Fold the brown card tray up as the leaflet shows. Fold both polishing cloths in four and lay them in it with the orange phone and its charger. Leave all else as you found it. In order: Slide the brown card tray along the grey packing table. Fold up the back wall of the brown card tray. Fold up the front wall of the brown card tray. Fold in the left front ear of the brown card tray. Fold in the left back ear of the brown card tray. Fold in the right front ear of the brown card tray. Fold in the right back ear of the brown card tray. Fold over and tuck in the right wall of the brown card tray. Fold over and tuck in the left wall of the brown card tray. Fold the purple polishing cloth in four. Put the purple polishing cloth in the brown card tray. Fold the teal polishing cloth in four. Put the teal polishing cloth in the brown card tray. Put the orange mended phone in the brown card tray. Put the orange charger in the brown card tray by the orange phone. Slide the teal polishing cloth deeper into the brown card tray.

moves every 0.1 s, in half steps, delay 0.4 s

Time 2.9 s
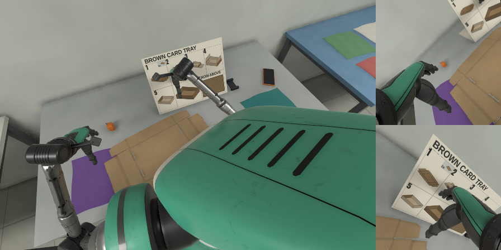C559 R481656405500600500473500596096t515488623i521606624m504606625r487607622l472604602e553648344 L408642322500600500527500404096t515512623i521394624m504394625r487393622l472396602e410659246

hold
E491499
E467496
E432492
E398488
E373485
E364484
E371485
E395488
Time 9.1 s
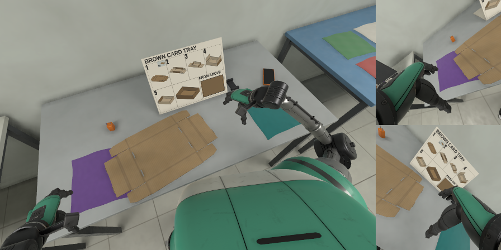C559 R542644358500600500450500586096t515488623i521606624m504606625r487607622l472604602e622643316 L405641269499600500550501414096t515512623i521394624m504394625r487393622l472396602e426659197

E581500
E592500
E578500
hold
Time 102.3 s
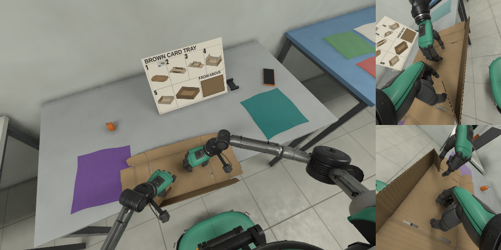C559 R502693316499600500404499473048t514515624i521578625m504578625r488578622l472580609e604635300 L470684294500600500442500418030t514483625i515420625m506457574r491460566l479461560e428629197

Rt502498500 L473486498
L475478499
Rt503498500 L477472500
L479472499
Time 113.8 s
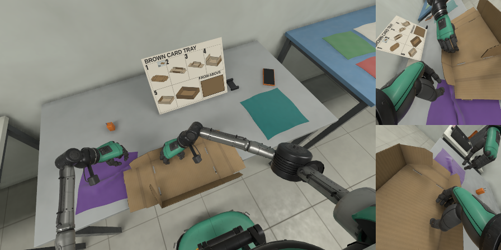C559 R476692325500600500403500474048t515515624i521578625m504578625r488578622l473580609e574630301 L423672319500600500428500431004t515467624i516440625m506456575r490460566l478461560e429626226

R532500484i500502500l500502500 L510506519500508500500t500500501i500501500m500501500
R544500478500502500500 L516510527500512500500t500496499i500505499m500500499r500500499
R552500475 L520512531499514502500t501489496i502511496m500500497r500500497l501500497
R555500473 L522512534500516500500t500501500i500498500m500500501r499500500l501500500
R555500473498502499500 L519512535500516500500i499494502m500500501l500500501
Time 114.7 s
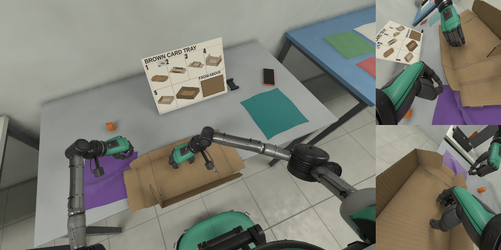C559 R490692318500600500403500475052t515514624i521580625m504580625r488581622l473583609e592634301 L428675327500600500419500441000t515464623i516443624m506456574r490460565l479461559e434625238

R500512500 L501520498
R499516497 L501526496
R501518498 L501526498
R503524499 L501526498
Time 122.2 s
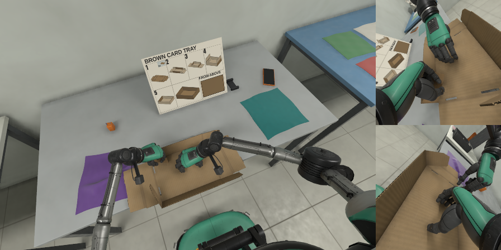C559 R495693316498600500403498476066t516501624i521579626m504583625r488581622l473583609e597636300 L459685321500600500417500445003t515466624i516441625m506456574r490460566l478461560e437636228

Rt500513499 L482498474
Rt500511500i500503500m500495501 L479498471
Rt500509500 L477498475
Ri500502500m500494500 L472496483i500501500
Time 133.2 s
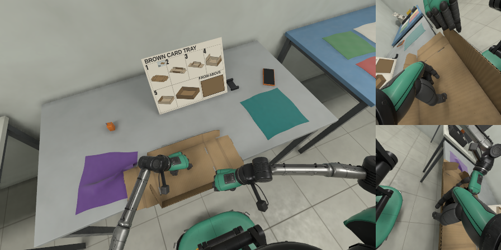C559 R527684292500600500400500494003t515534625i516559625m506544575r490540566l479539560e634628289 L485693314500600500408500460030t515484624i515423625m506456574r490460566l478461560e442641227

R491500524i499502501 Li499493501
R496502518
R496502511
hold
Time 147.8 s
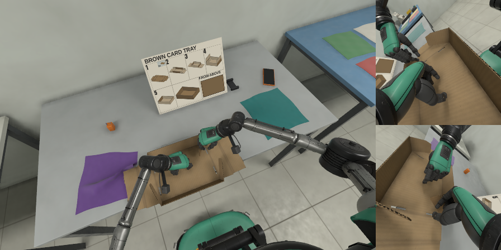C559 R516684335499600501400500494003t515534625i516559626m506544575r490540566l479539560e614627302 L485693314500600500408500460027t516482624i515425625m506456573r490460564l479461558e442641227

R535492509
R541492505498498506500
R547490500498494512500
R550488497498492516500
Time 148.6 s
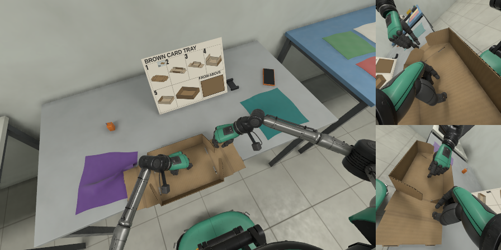C559 R532681336493600500401493490003t515534625i516559626m506544575r490540566l479539560e629623297 L485693314499600500408500460027t516482624i515425625m506456573r490460564l479461558e442641227

R548510479496492518500
R548516473493490519500
R548514473493490519500
R548516475495492519500
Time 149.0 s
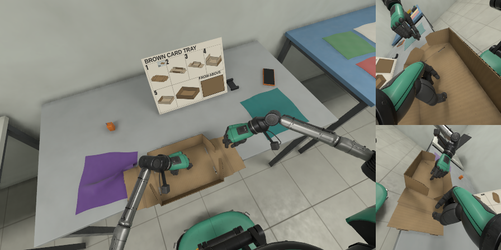C559 R542678334481598498403481485003t515534625i516559626m506544575r490540566l479539560e638621291 L485693314500600500408500460027t516482624i515425625m506456573r490460564l479461558e442641227

R548516475495492519500
R548516473493492519500
R548516475493492519500
R548516475496492518500
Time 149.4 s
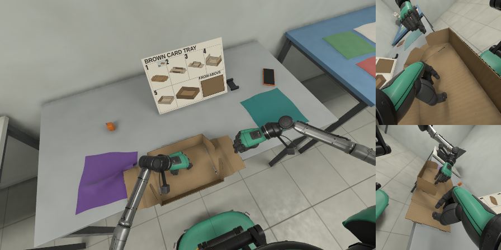C559 R553681328467594493408466480003t515534625i516559626m506544575r490540566l479539560e645619284 L485693314500600500408500460027t516482624i515425625m506456573r490460564l479461558e442641227

R543514475496492518500e514492484
R527508484
hold
R499502502
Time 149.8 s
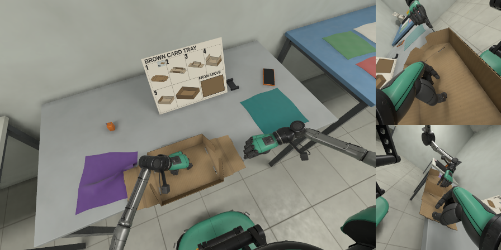C559 R562684322456589488414455477003t515534625i516559626m506544575r490540566l479539560e650618279 L485693314500600500408500460027t516482624i515425625m506456573r490460564l479461558e442641227

hold
R499502502500500500500t500498500i500502500
R501502503501502503500t500493500i499508500
R506504502503504503500t500487500i499513500
R508506503504506501500t500483500i499517500
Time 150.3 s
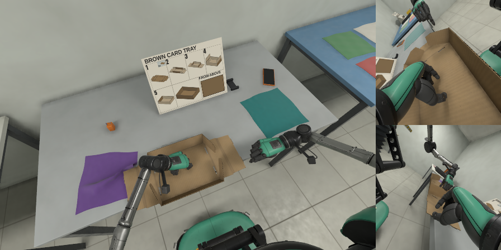C559 R565685320452587486417450475003t515534625i516559626m506544575r490540566l479539560e651617278 L485693314500600500408500460027t516482624i515425625m506456573r490460564l479461558e442641227

R510506502506506502500t500482500i500518500
R510508502506506502500t500482500i500518500 L498524495
R512508502508506503500t500482500i500518500
R512508502507508505500t500482499i500518499
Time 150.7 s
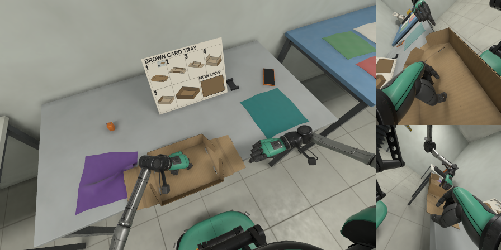C559 R566685320451586489417450476021t515522625i515572626m506544575r490540566l479539560e652617276 L485693314499600500408500460027t516482624i515425625m506456573r490460564l479461558e442641227

R515510501507508505500t500482498i500516498
R515510501507510505500e511496483
R515510501509510503500e510500480
R515510501509508503500e510498480 L498526495
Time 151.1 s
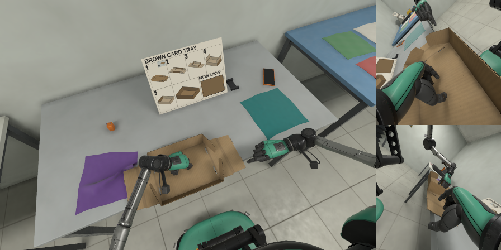C559 R569687320448585496417448478059t515497625i515598625m506544575r490540566l479539560e654615274 L485693314499600500408500460027t516482624i515425625m506456573r490460564l479461558e442641227

R514508503509508503500e509498482
R514510503509510505500e509498482
R515510501507510505500e507502481
R514508503507508505500e505504481
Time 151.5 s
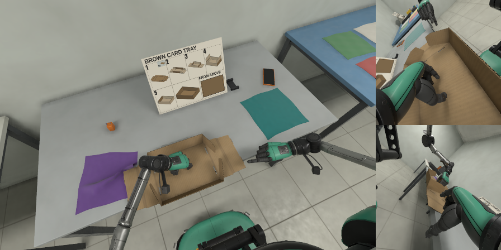C559 R572688321446584505417448480072t515487623i515605624m506544575r490540566l479539560e656614271 L485693314499600501409500460027t516482624i515425625m506456573r490460564l479461558e442641227

R511508500507508505500e505506481
R511508500508506503500e505506481
R510508502506506502500e503510480
R508506503506506502500e501512481
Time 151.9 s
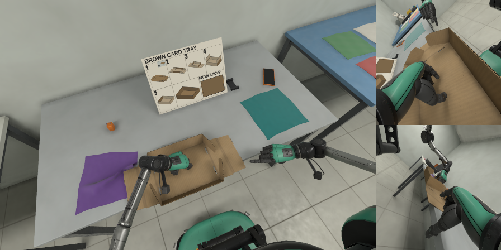C559 R575690321444582512418446483072t515487623i515605624m506544575r490540566l479539560e657614267 L485693314499600501409500460027t516482624i515425625m506456573r490460564l479461558e442641227

R506508502503506503500e501512481
R502512501504504501500e497518484
R497518501e494524487
R497522503e490528488
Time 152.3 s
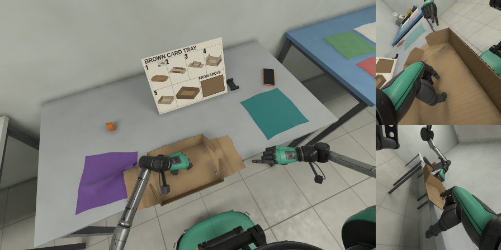C559 R578691321443579520418445484072t515487623i515605624m506544575r490540566l479539560e658616263 L485693314499600501409500460027t516482624i515425625m506456573r490460564l479461558e442641227

R497526501502502501500e488530487
R496528500e485534482
R496532500503502499500e482540479
R495532502503502499500e480542478
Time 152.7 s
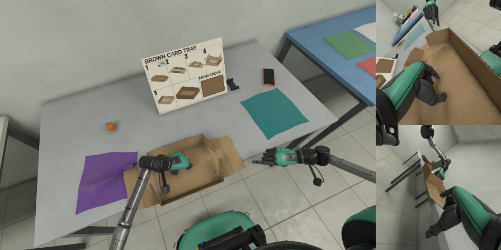C559 R578694321442579521418445484072t515487623i515605624m506544575r490540566l479539560e657620260 L485693314499600501409500460027t516482624i515425625m506456573r490460564l479461558e442641227

R496532500503502499500e480540480
R496530500503502499500e479534482
R496528500503502499500e481528487
R496524500
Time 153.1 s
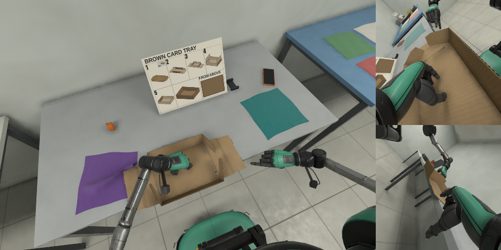C559 R577700321443578524418445484072t515487623i515605624m506544575r490540566l479539560e653628256 L485693314499600501409500460027t516482624i515425625m506456573r490460564l479461558e442641227

R496520500502502501500
R497512503
hold
hold
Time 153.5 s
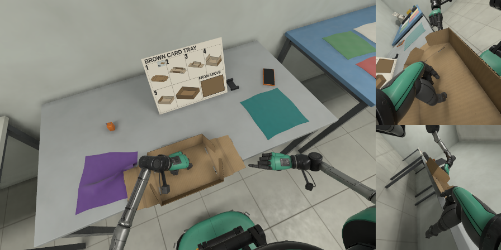C559 R577706320443578526418445484072t515487623i515605624m506544575r490540566l479539560e650634253 L485693314499600501409500460027t515482624i515425625m506456573r490460564l479461558e442641227

hold
R494502504496498499500
R488502508494496498500
R483502511492494499500
R483502511494494500500
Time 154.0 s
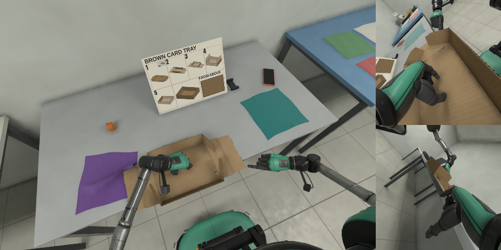C559 R576707321443578527418445484072t515487623i515605624m506544575r490540566l479539560e649635253 L485693314499600501409500460027t516482624i515425625m506456573r490460564l479461558e442641227

R483500505496496500500
R485500501
R484500496
R486500497
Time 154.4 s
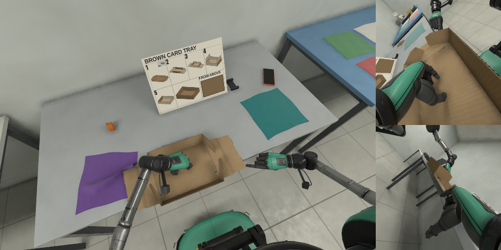C559 R574708322442579521418445484072t515487623i515605624m506544575r490540566l479539560e647636257 L485693314499600501409500460027t516482624i515425625m506456573r490460564l479461558e442641227

R490494498498500499500
R493490502498498499500
R496486505496496499500
R496486505i501501500
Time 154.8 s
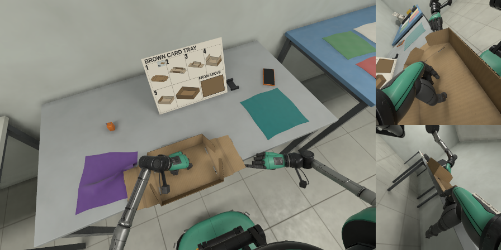C559 R571708321442579521418444484072t515487623i515605624m506544575r490540566l479539560e646637257 L485693314499600501409500460027t516482624i515425625m506456573r490460564l479461558e442641227

R496484505497496501500
R496484505497498501500
R496484505496498500500i500502499
R495484502
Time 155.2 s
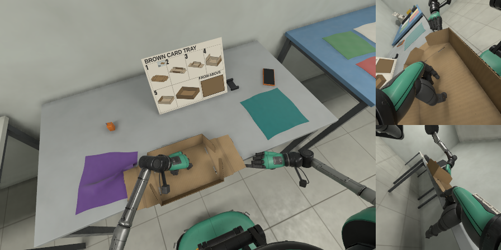C559 R570705321442580518418445483072t515487623i515605624m506544575r490540566l479539560e647636258 L485693314499600501409500460027t516482624i515425625m506456573r490460564l479461558e442641227

R493482502496500499500
R493482502496500499500e511484506
R493482502i499506498e510486508
R493484502497500501500
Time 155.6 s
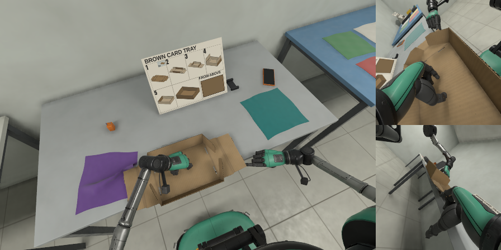C559 R570702322442580516419444483071t515487623i516603625m506544575r490540566l479539560e648634259 L485693314499600501409500460027t516482624i515425625m506456573r490460564l479461558e442641227

R495490502i499507497
Ri500505498
R497500503498500499500
R499500502
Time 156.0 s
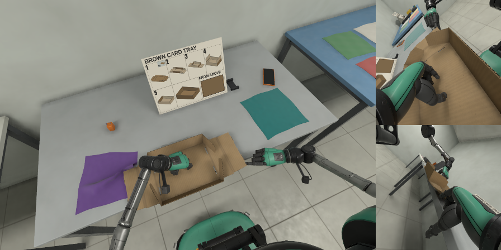C559 R569698321442580514419444484072t515487623i515605624m506544575r490540566l479539560e650632260 L485693314499600501409500460027t516482624i515425625m506456573r490460564l479461558e442641227

hold
R497498501
R495492502
R490484503500498500500
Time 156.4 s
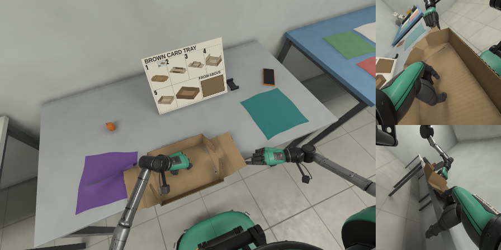C559 R568698321442580513419444485073t515487623i515606624m506544575r490540566l479539560e650631260 L485693314499600501409500460027t516482624i515425625m506456573r490460564l479461558e442641227

R490480505
R488480504498496499500
R488478504496496500500
R486478503494496500500i500503499
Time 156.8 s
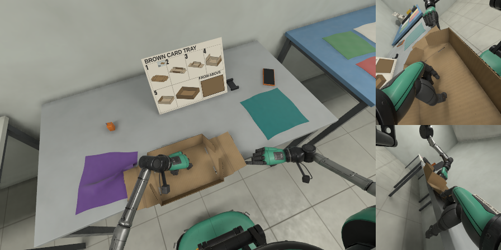C559 R568696321442580513419444484073t515487623i515606624m506544575r490540566l479539560e651631260 L485693314499600501409500460027t516482624i515425625m506456573r490460564l479461558e442641227

R483478505492496499500
R482478504492494499500
R480480503492494499500
R477484504492494497500
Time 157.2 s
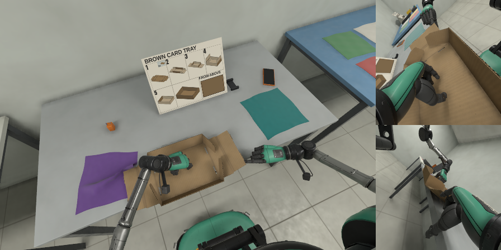C559 R565691322442581509419443484073t515487623i516606624m506544575r490540566l479539560e651629262 L485693314499600501409500460027t516482624i515425625m506456573r490460564l479461558e442641227

R477484504492492497500
R475484504494492500500
R475484504494492500500i499502499e490500522
R475484505494492500500
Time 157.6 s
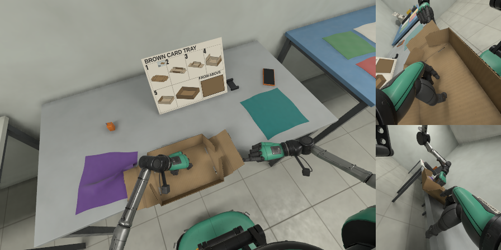C559 R562688322442581503419443483073t515487623i516606623m506544575r490540566l479539560e650629265 L485693314499600501409500460027t516482624i515425625m506456573r490460564l479461558e442641227

R476486508492492497500
R473490509493490495500
R472492513494490493500
R472492513494490493500
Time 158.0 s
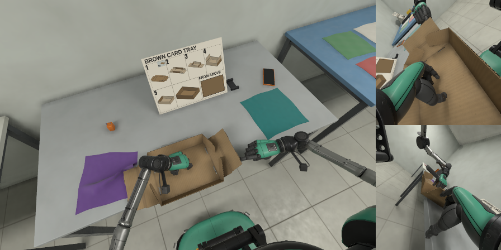C559 R557684322443582495420443480072t515487623i515605624m506544575r490540566l479539560e648629270 L485693314499600501409500460027t516482624i515425625m506456573r490460564l479461558e442641227

R472492513493492495500
R474494512495492496500
R482496508497494497500
hold
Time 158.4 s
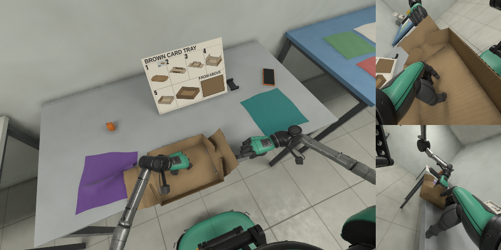C559 R552682324446583488420445478073t515487623i515606623m506544575r490540566l479539560e644631275 L485693314499600501409500460027t516482624i515425625m506456573r490460564l479461558e442641227

hold
Ri500502499
hold
hold
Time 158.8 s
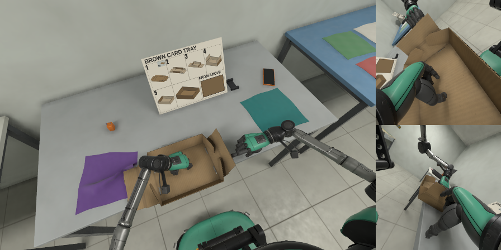C559 R549681325448584484420446475073t515487623i515606623m506544575r490540566l479539560e640632279 L485693314499600501409500460027t516482624i515425625m506456573r490460564l479461558e442641227

hold
hold
Ri500501499
Ri500499500
Ri500500501
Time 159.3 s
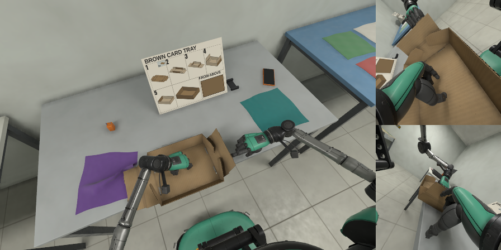C559 R549681325448584484420446476073t515487623i515606623m506544575r490540566l479539560e640632278 L485693314499600501409500460027t516482624i515425625m506456573r490460564l479461558e442641227

Ri501499501m500500502r500500501
Ri502501501m499502517r500498508l501499503
Ri503502500m498521540r499505533l502497519
Ri504503500m498544545r496537553l498517543
Ri504503499m499554532r496563545l493553543
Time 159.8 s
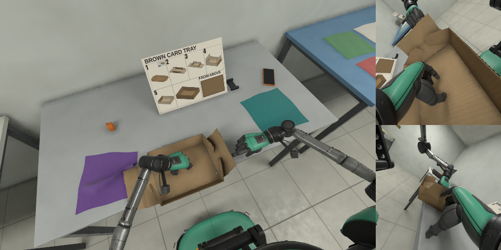C559 R549681325448584484420446476072t515487623i515604624m506544575r490540566l479539560e640632278 L485693314499600501409500460027t516482624i515425625m506456573r490460564l479461558e442641227

Rm500543511r497556523l491561524
Ri503503499m500523501r502530504l495548500
Ri502505498m500510499r502514498l500518495
Ri501504499m500507500l501508496
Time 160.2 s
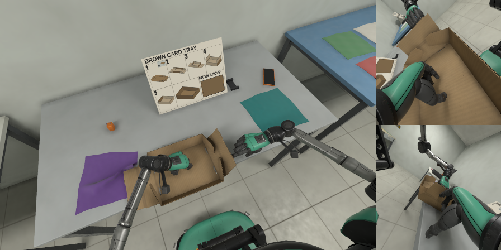C559 R549681325448584484420446476090t515487623i519603625m504582624r486570620l477555604e640632278 L485693314499600501409500460027t516482624i515425625m506456573r490460564l479461558e442641227

Rm500506500l500504498
R495500502t500505501i500497500m500497499r500497499l500499501
R488500504i500496501m500496499
R483500506500498500500t500505501i500496501m500496500r500495500l500498501
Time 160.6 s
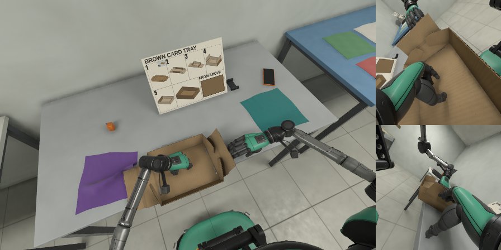C559 R549681325448584484420446476096t515488623i521603625m504603625r488603623l472601604e640632278 L485693314499600501409500460027t516482624i515425625m506456573r490460564l479461558e442641227

R481500506m500499500r500498500
R481498506501498498500
R481498506
R481498506501498498500
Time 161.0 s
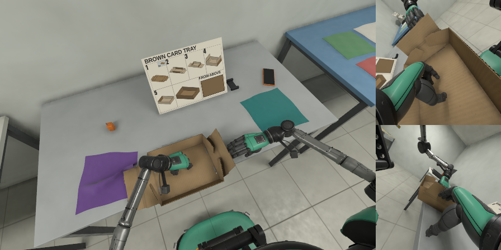C559 R548681325448584484420446476094t515492624i521601625m504601625r488602621l472601604e639633279 L485693314499600501409500460027t516482624i515425625m506456573r490460564l479461558e442641227

R481500506m499501500
R481500506499498497500
R481500506
R479498505501498498500t500506500i500496500m500495500r500495500
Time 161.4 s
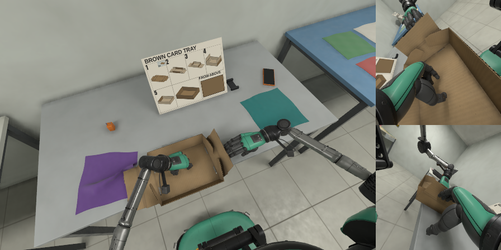C559 R545681326449584484420446474092t515493624i521600626m505599625r488601621l472600604e637634281 L485693314499600501409500460027t516482624i515425625m506456573r490460564l479461558e442641227

R480498503l500495502
R478498502501500498500i500497500r500495500
R478500501501500496500t500502500i499500500
R478500501t500500501i500498500l500497502
